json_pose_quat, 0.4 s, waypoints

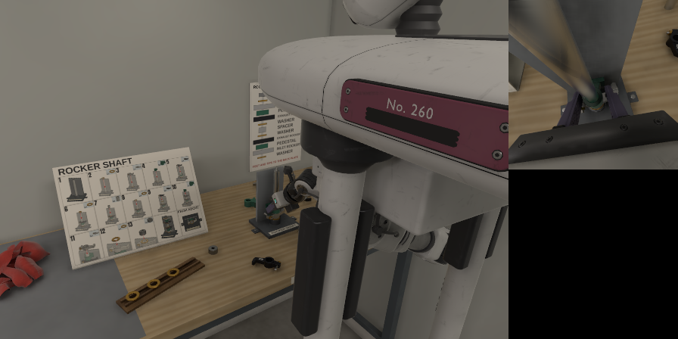R 762 -150 70, 71 7 -70, 10 -99 1, 42. Base. Camera -169 405 654, 83 -42 -38, -45 -89 1
{"arm": {"position": [0.762, -0.150, 0.070], "rotation": [0.017, -0.922, -0.048, -0.384], "gripper": 0.042}, "base": [0.000, 0.000, 0.000]}

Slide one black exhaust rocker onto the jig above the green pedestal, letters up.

{"arm": {"position": [0.687, -0.158, 0.090]}}
